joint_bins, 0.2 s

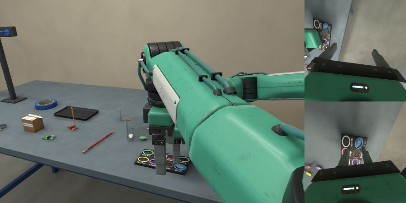R joints 73 33 -68 91 76 -101 44, 636 -166 40, 0 2 -100, -17 98 2, 38. L joints 97 13 -85 78 95 -98 65, 637 -2 162, 0 0 -100, 0 100 0, 110. Torso joints 564. Camera 559 426 454, 22 -91 -36, -97 -23 -4

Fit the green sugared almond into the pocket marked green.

140 131 130 115 135 123 57 89 128 128 128 128 128 128 128 255 128
